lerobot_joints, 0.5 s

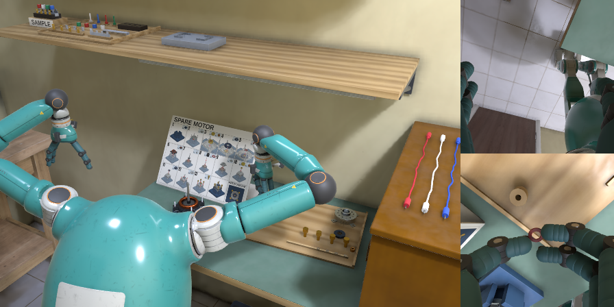R joints 122 97 -77 115 -70 97 12, 436 -327 979, -1 -2 -100, -83 -56 2, 6, tips 0 -14 129, 12 12 131, -12 6 129. L joints 127 109 -57 122 -51 115 -37, 320 341 1095, 0 0 -100, 0 -100 0, 126, tips 0 75 145, 12 -74 147, -12 -74 147. Torso joints 377. Camera -834 -500 1815, 86 20 -46, 22 -98 0
{"right_j1.pos": 121.8, "right_j2.pos": 96.9, "right_j3.pos": -76.9, "right_j4.pos": 114.9, "right_j5.pos": -70.5, "right_j6.pos": 96.8, "right_j7.pos": 12.4, "right_grip.pos": 5, "right_thumb_x.pos": 0.0, "right_thumb_y.pos": -14.0, "right_thumb_z.pos": 129.3, "right_index_x.pos": 11.5, "right_index_y.pos": 11.7, "right_index_z.pos": 131.4, "right_middle_x.pos": -11.5, "right_middle_y.pos": 6.2, "right_middle_z.pos": 128.9, "left_j1.pos": 127.3, "left_j2.pos": 108.9, "left_j3.pos": -56.6, "left_j4.pos": 121.6, "left_j5.pos": -51.3, "left_j6.pos": 115.3, "left_j7.pos": -37.2, "left_grip.pos": 100, "left_thumb_x.pos": 0.0, "left_thumb_y.pos": 75.1, "left_thumb_z.pos": 145.4, "left_index_x.pos": 11.5, "left_index_y.pos": -74.0, "left_index_z.pos": 146.6, "left_middle_x.pos": -11.5, "left_middle_y.pos": -74.0, "left_middle_z.pos": 146.6, "t1.pos": 377.0}

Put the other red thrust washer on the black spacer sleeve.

{"right_j1.pos": 131.0, "right_j2.pos": 79.2, "right_j3.pos": -72.4, "right_j4.pos": 118.6, "right_j5.pos": -62.7, "right_j6.pos": 99.5, "right_j7.pos": 16.9, "right_grip.pos": 0, "right_thumb_x.pos": 0.0, "right_thumb_y.pos": -11.6, "right_thumb_z.pos": 127.8, "right_index_x.pos": 11.5, "right_index_y.pos": 7.7, "right_index_z.pos": 129.4, "right_middle_x.pos": -11.5, "right_middle_y.pos": 7.0, "right_middle_z.pos": 129.4, "left_j1.pos": 127.4, "left_j2.pos": 108.9, "left_j3.pos": -56.5, "left_j4.pos": 121.5, "left_j5.pos": -51.3, "left_j6.pos": 115.3, "left_j7.pos": -37.2, "left_grip.pos": 100, "left_thumb_x.pos": 0.0, "left_thumb_y.pos": 75.1, "left_thumb_z.pos": 145.4, "left_index_x.pos": 11.5, "left_index_y.pos": -74.0, "left_index_z.pos": 146.6, "left_middle_x.pos": -11.5, "left_middle_y.pos": -74.0, "left_middle_z.pos": 146.6, "t1.pos": 376.3}
